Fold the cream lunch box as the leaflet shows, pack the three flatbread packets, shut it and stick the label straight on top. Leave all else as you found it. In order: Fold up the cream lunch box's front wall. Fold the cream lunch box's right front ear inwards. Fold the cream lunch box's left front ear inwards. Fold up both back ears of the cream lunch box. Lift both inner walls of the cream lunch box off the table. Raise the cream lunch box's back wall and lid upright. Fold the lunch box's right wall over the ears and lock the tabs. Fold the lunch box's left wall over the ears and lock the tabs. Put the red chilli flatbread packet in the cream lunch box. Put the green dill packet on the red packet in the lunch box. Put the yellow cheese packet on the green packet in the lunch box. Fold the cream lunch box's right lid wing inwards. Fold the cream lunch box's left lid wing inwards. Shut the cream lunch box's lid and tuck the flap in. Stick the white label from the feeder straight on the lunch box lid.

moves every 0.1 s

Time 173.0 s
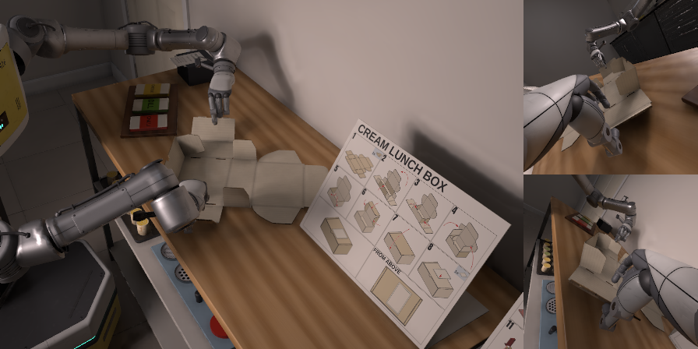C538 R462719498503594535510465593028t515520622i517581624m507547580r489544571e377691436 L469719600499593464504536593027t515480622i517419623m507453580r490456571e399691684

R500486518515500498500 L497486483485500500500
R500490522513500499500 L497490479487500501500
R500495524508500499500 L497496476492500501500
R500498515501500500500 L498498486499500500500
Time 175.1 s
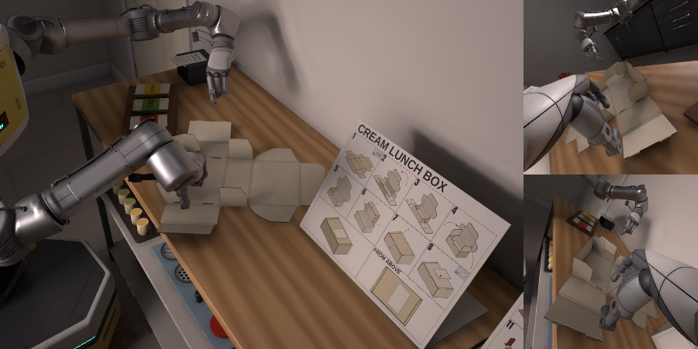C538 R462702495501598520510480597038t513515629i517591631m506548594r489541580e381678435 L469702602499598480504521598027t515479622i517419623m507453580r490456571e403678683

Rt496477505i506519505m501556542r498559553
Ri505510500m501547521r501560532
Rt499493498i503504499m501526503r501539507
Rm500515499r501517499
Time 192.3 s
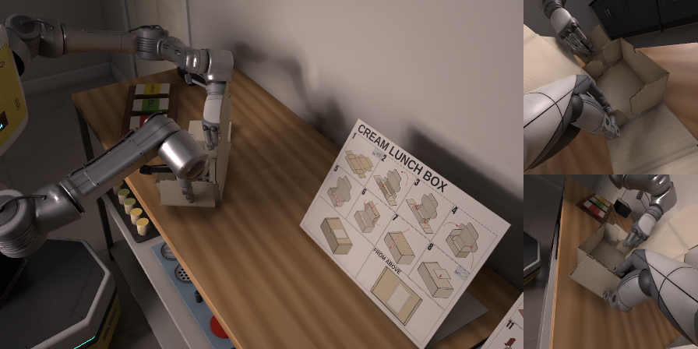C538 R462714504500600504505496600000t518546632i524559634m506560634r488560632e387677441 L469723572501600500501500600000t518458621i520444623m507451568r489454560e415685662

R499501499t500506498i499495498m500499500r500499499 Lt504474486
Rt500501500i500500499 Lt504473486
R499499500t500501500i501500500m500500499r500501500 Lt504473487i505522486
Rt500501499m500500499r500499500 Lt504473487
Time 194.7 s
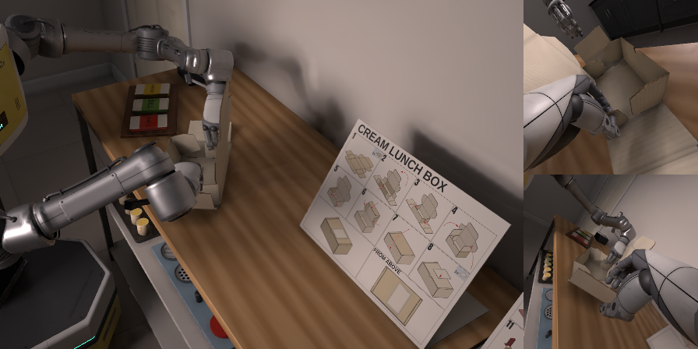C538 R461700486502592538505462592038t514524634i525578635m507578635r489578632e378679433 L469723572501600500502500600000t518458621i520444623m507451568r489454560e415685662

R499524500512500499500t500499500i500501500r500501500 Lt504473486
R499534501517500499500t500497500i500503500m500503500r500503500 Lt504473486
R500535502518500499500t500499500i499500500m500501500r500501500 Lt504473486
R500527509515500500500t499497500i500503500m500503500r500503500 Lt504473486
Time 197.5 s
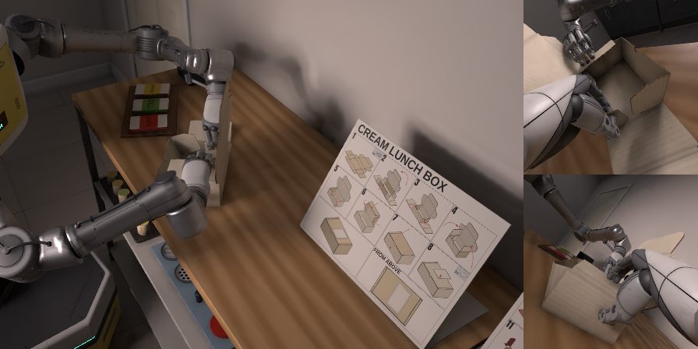C538 R463715524504572570504430572062t513514634i525590635m507592635r489588631e381703446 L469723572501600500501500600000t518458621i520444623m507451568r489454560e415685662

Rt499504500 Lt504473486
Rt499504500 Lt504473486
R500501502496502497500t499504500 Lt504473486
R499502503490505493500t499504500e494491489 Lt504473486
R498503503487507490500t500506500i499494500m500497500r500499500 Lt504473486
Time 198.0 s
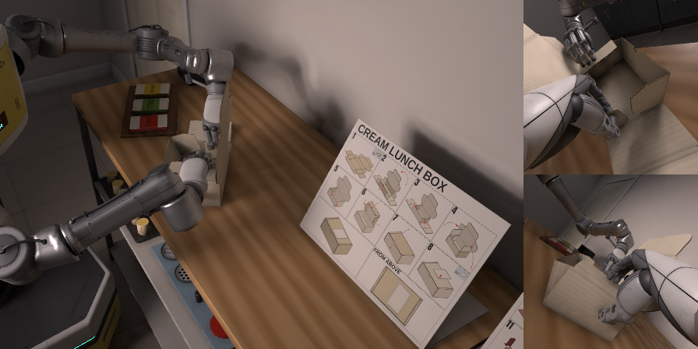C538 R463716524512577562503437578059t513515634i525589635m507592635r489587631e380702443 L469723572501600500501500600000t518457621i520444623m507451568r489454560e415685662

R498503502487508488500t499506500i499494500r500497500 Lt504473486
R499504502487508488500t499505500m500496500r500496500 Lt504473486
R500504503486508489500t499505499i500494499r500496500 Lt504473486
R500507503486507489500t500505499i500494500e495483488 Lt504473486
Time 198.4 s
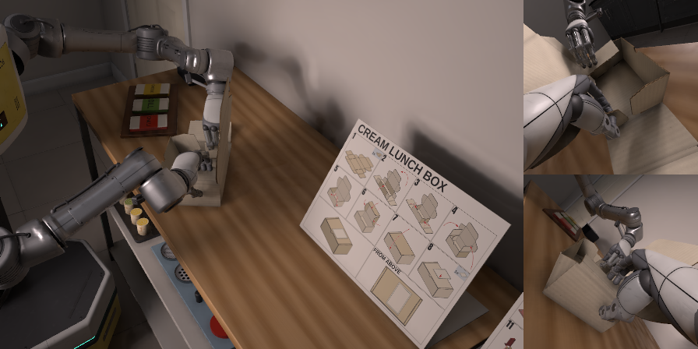C538 R464716524532584545503452588054t513519634i525590635m507588636r489583631e376696437 L469723572501600500501500600000t518457621i520444623m507451568r489454560e415685662

R500509503486506488500t500504499 Lt504473486
R500511502485506488500t500503499 Lt504473486
R501514502483506488500t499501500 Lt504473486
R502516502483505489500t499501500 Lt504473486
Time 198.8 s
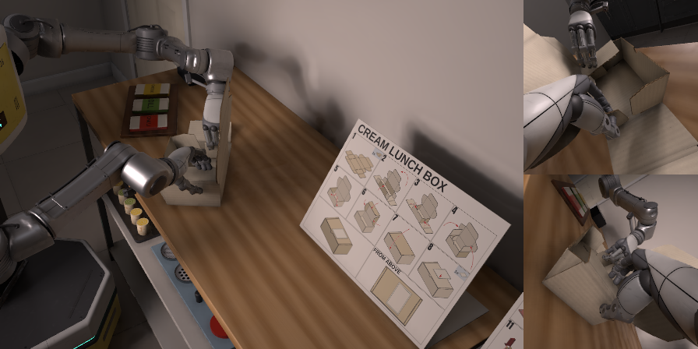C538 R464716524550582527503467594055t514522633i522596635m507588635r489583631e373690432 L469723572501600500501500600000t518457621i520444623m507451568r489454560e415685662

R503518502482504489500t499501500i502486500m500498500 Lt504473486
R504521500482504489500t499503500i502484501 Lt504473485
R505523499482505489500t500504500i503482501m500498500 Lt504473485
R506524498483505489500t500505499 Lt504473485
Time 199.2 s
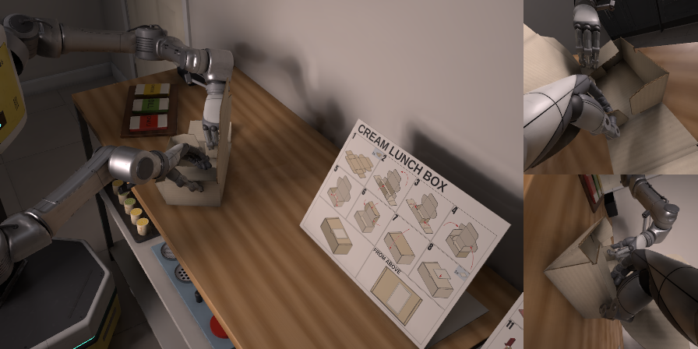C538 R464715525566574513502482598055t514522634i520598634m505588635r489583631e372691432 L469723573501600500501500600000t518457621i520444623m507451568r489454560e415685662

R506525496484505490500t500506499i504481500m501497500 Lt504473485
R508526494485505490500t500507499i505480501 Lt504473485
R509526492486505490500t500508499i505479501m501497500 Lt504473485
R509527491487505490500t500510498m501496500 Lt504473485
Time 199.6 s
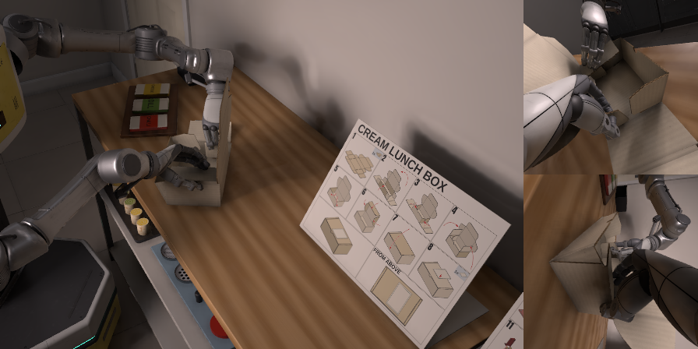C538 R464715525579560506501490599054t514524634i517600633m505587635r489583631e369699433 L469723573501600500501500600000t518457621i520444623m507451568r489454560e415686661

R510527491488505491500t500510498i506476501m501496500r500499500 Lt504473485
R511527491488506495500t500511498m502496500 Lt504473485
R511526491489506499500t500511498i508474501m502496500 Lt504473485
R511525492t500511497r500499500 Lt504473485
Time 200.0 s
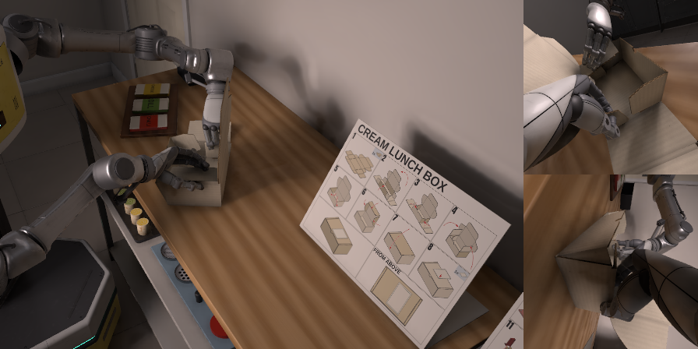C538 R464716524586551503501492600052t515526633i515601633m504586635r489582631e366705434 L469723573501600500501500600000t518457621i520444623m507451568r489454560e415686662

Rt499505499i509476501m502498500 Lt504474485
Rt499499500i509479502m502500500 Lt504473485
Rt499498500 Lt504473485
Rt499499500i507479502 Lt504474486i505521486
R510520498494504509500t499498500i507480502r500501500 Lt503476487i504520488
R510514505498504514500t499495500i507482502m502501500r500504500 Lt503478488i504518489
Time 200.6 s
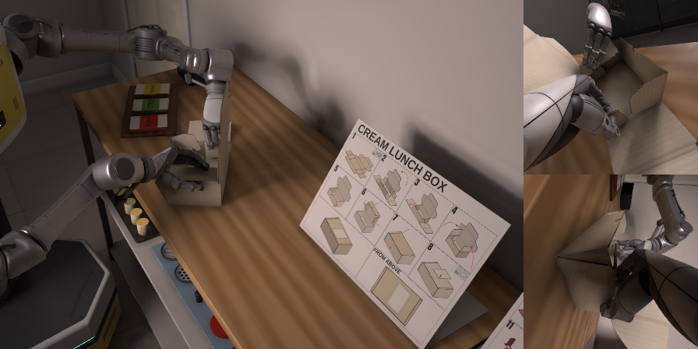C538 R464716525584554504501491600053t514523633i515600633m504585635r489581631e367704434 L469723573501600500501500600000t518457621i520444623m507451568r489454560e415686662

R509510507501503517500t498490500i508488502m501504500r500508500 Lt503479489i504517490
R508508505503501518500t499492501i507491502m501506501r500508500 Lt502479490i503516491
R506508501504500517500t499496501i507493502m502504501r500505500 Lt502480490
R504507498505499516500t500498500i507494501 Lt502480490
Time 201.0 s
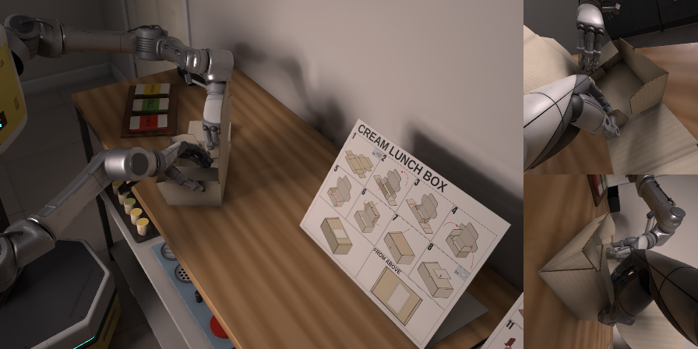C538 R465715527571570511503481598063t512511634i518592635m505589635r489590631e372696434 L469723572501600500501500600000t518457621i520444623m507451568r489454560e415686662

R503506497506498516500 Lt503480491
R502505496507497516500i506497501m501499500r500499500 Lt503481491i503515492
R501504496508496515500t500501500i504498501 L500504500t503481491
R500503496509496514500i503499500m500501499r500501500 L500502500t502481491
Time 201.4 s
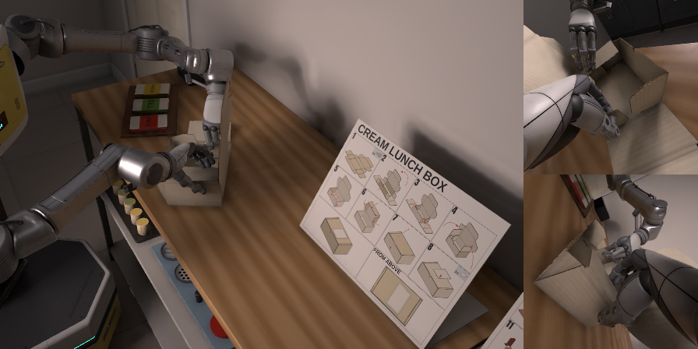C538 R466716527555580524503469595064t512510634i522592635m506589636r489589631e374687432 L469723572501600500501500600000t518457621i520444623m507451568r489454560e415685662

R499501496510495514500t500500501i502499500m500503500r500502500 L500501500t502481491
R499499496511494513500t500499500m500503500r500503500 Lt502481491
R499498496511494512500i502498500 Lt502481491
R499497497512494512500t500499500i502500501m500502500r500503500 Lt502481491
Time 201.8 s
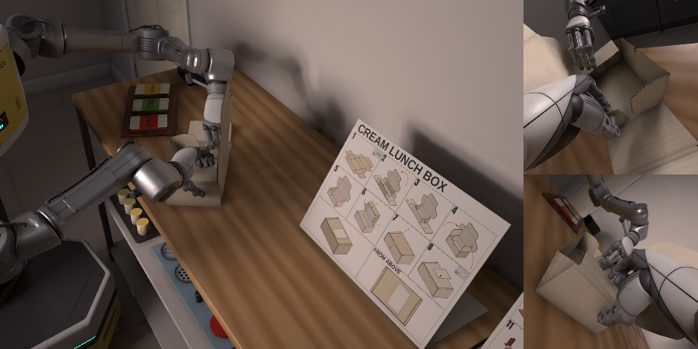C538 R465716526537583541503454589066t512510634i524592635m506591635r489592631e375689434 L469723572500600500501500600000t518457621i520444623m507451568r489454560e415685662

R500497496512493512500t500499500m500502500 Lt502481491
R500497496513493511500t500499500 Lt502481491
R500497497513493510500i501500500 Lt502481491
R500498497513493509500 Lt502481491
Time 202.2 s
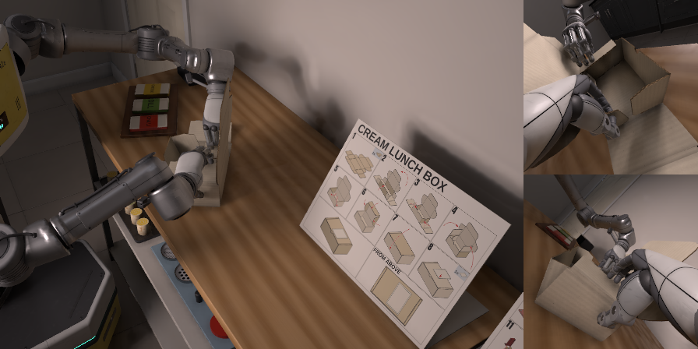C538 R464714525519578559503439579070t512507634i525594636m506593635r489594631e378696439 L469723572500600500501500600000t518457621i520444623m507451568r489454560e415685662

R501497496513492509500t500503500i500502500m500499500r500498500 Lt502481490i503515492
R501497496514492508500t500508500i499499500m500498500r500496500 Lt502481490
R500498498510495505500t500509500i499498500 Lt502481490
R499499500504498502500t500508500 Lt502481491
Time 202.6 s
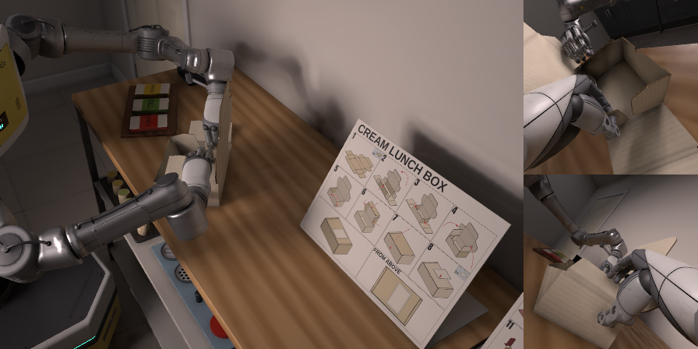C538 R464713523505567574503426567067t512510634i525594636m506592636r489591631e381702445 L469723572500600500501500600000t518457621i520444623m507451568r489454560e415685662

R499499501t500507500i500497500m500497500r500497500 Lt502481491
Rt500507500 Lt502481491
Rt500506500r500497500 Lt502481491
Rt500504500 Lt502481491
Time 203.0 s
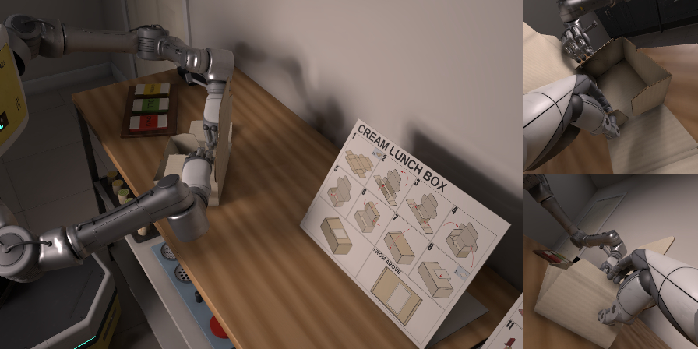C538 R464713523504567574503426567063t512512634i525591636m506590636r489587631e381702445 L469723572500600500501500600000t518457622i520444623m507451568r489454560e415685662

Rt500503500i500501500 Lt502481491
R499501502498500500500t500502500r500501500 Lt502481491
R499503502496500501500t500499500i500500499r500502500e504493500 Lt502481491
R499504502494500501500t500501500i500501500r500501500 Lt502481491
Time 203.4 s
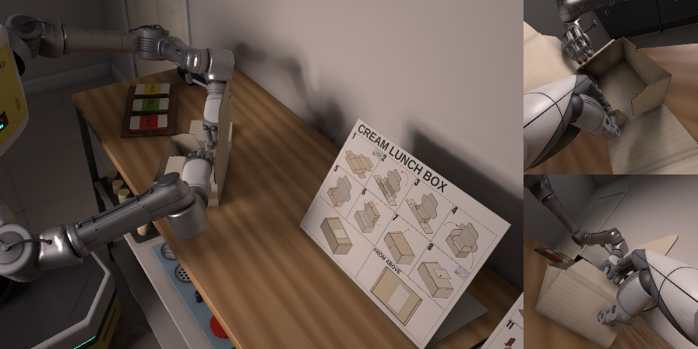C538 R464714523504569572504428569063t512511634i525591635m506589635r489588631e382701445 L469723572500600500501500600000t518457622i520444623m507451568r489454560e415685662

R499503502494500500500t500508500i500497500m500498500r500498500 Lt503481491
R499503502493501499500t500508499 Lt503481490
R499503502492502498500t500507499m500497499 Lt503481491
R498503503491503496500t500506499i500497499m500495499r500497500 Lt503481491
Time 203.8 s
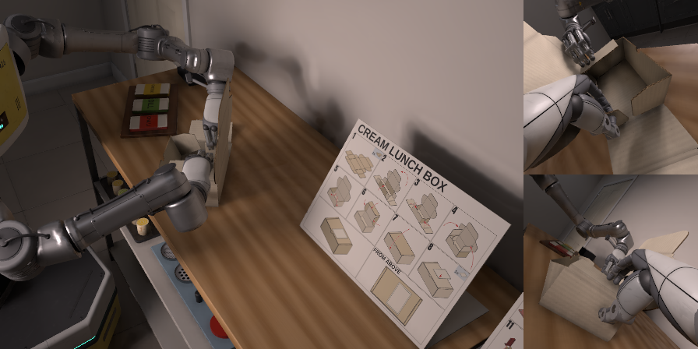C538 R464715524506577564504436577057t513516634i525589636m506588635r489586632e382697443 L469723572500600500502500600000t518457621i520443623m507451568r489454560e415685662

R498503503490504494500t500505500m500494500 Lt503481491
R498504503489505493500t500505500i499497500m500495500r500497500 Lt503481491
R498504502488505493500t499505500i500497500m500496500r500497500 Lt503481490
R498504503487506492500t499505499i500497500m500496499r500497500 Lt503481490
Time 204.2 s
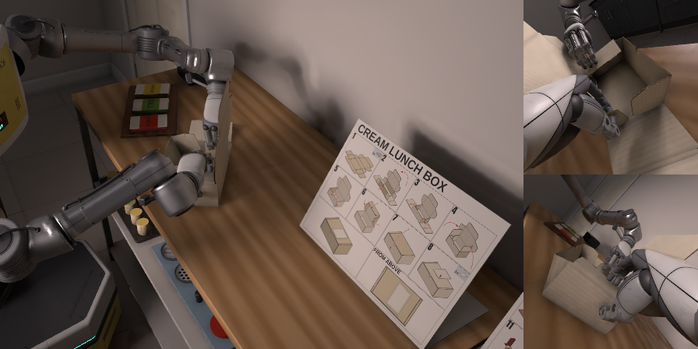C538 R464717524519585550504449586051t513519634i525586635m507586635r489582632e380693439 L469723572500600500502500600000t518457621i520444623m507451568r489454560e415685662

R499506503487506492500t500506500 Lt503481490
R499507502491504494500t500505499e499488495 Lt503481490
Lt503481490
Rt500504499 Lt503481490
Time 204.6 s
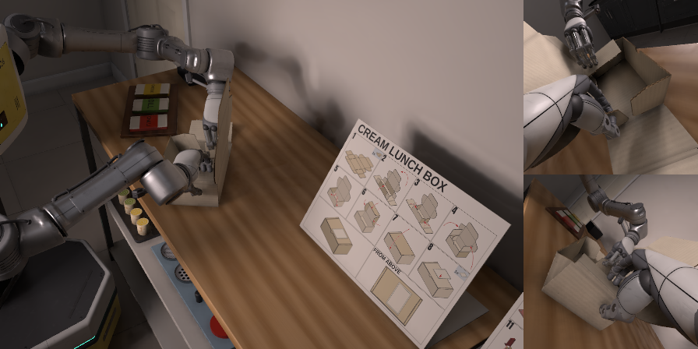C538 R464716524527587542504456590050t514521633i525588635m507586635r489581632e378687435 L469723572500600500502500600000t518457621i520444623m507451568r489454560e415685662

Rt500503500 Lt503481490
Rt500503500 Lt503481491
R501505501t500503500 Lt503481491
R501503501 Lt503481490
R501502501t500503499 Lt503481490
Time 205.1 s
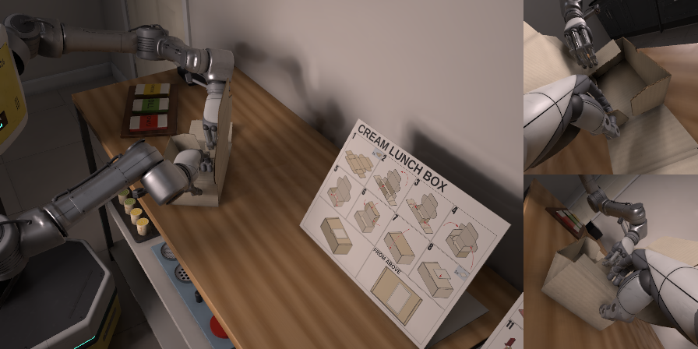C538 R464716524527587542504456590049t514521634i525588635m507585635r489581632e378687435 L469723572500600500502500600000t518457621i520443623m507451568r489454560e415685662

Rt500504499 Lt503481490
Rt500504499m500497500 Lt503481491
Rt500504500 Lt503481491
Rt500503500 Lt503481491
Rt500503500 Lt503481490 B500495503
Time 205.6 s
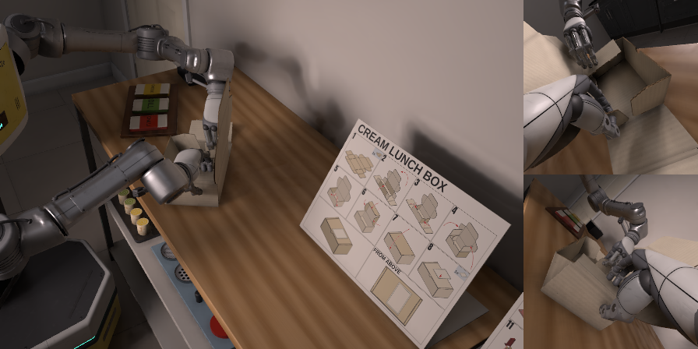C538 R464716524527587541504456590049t514521634i525588635m507585635r489581632e378687435 L469723572500600500502500600000t518457622i520443623m507451568r489454560e415685662

Rt500504500 Lt503481490 B500486509
Rt500504499 Lt503481490 B501476517
Rt500504499 Lt503481491 B501466524
Rt500503500 Lt503481491 B501456530
